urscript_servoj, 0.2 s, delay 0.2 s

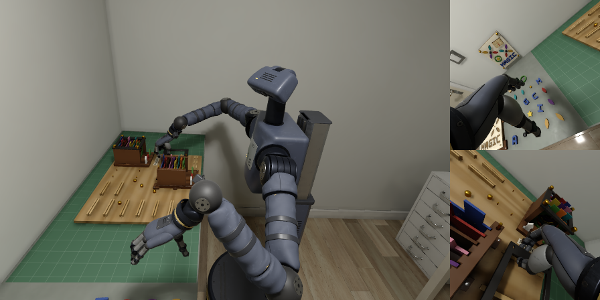R joints 80 70 -92 107 59 -53 45, 546 -338 73, -5 0 -100, 100 4 -5, 18, tips 15 28 124, 24 61 125, 6 61 125, -10 40 61, -21 39 55. L joints 6 62 35 121 70 -103 13, 407 455 246, 0 0 -100, -100 0 0, 96, tips 15 12 123, 21 -106 124, 4 -106 125, -13 -107 122, -28 -104 102. Torso joints 653. Base. Camera 306 902 784, -7 -88 -46, -100 4 7
servoj([1.3977, 1.2237, -1.6104, 1.8722, 1.0377, -0.9337, 0.7898]) # right
rq_move(208) # right
set_thumb([0.015, 0.028, 0.124]) # right
set_index([0.024, 0.061, 0.125]) # right
set_middle([0.006, 0.061, 0.125]) # right
set_ring([-0.010, 0.040, 0.061]) # right
set_little([-0.021, 0.039, 0.055]) # right
servoj([0.1064, 1.0744, 0.6193, 2.1183, 1.2157, -1.8027, 0.2301]) # left
rq_move(0) # left
set_thumb([0.015, 0.012, 0.123]) # left
set_index([0.021, -0.106, 0.124]) # left
set_middle([0.004, -0.106, 0.125]) # left
set_ring([-0.013, -0.107, 0.122]) # left
set_little([-0.028, -0.104, 0.102]) # left
set_torso([0.653])
set_base([0.000, 0.000, 0.0000])

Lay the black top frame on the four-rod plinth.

servoj([1.5724, 1.2507, -1.5802, 1.9331, 1.2504, -1.0547, 0.5987]) # right
rq_move(247) # right
set_thumb([0.017, 0.050, 0.117]) # right
set_index([0.022, 0.049, 0.121]) # right
set_middle([0.006, 0.050, 0.120]) # right
set_ring([-0.010, 0.041, 0.057]) # right
set_little([-0.021, 0.041, 0.052]) # right
servoj([0.1098, 1.0779, 0.6184, 2.1178, 1.2188, -1.8042, 0.2324]) # left
set_torso([0.652])
set_base([0.000, 0.000, -0.0001])
